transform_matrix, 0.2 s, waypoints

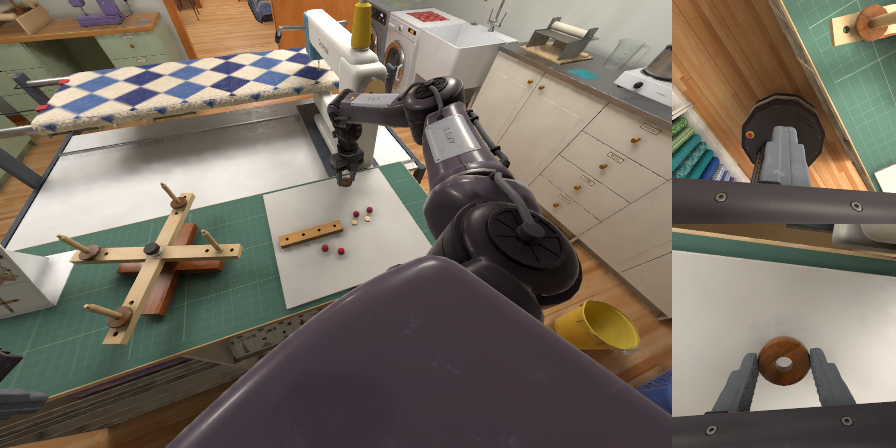R 537 -516 65, 0 -1 -100, -23 -97 0, 47. L 384 264 263, 0 0 -100, 50 -86 0, 0. Base. Head -44 54. Camera 108 -52 656, 42 -41 -81, -69 -72 0
right matrix: 0.973 -0.230 0.003 0.537 -0.230 -0.973 -0.005 -0.516 0.004 0.005 -1.000 0.065; gripper: 0.047
left matrix: 0.863 0.505 0.003 0.384 0.505 -0.863 0.002 0.264 0.003 0.000 -1.000 0.263; gripper: 0.000
base: 0.000 0.000 0.000
head: -0.764 0.943

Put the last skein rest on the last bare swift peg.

right matrix: 0.992 -0.127 -0.004 0.543 -0.127 -0.992 0.001 -0.461 -0.005 -0.001 -1.000 0.086; gripper: 0.037
left matrix: 0.863 0.505 0.003 0.384 0.505 -0.863 0.002 0.264 0.004 0.000 -1.000 0.263
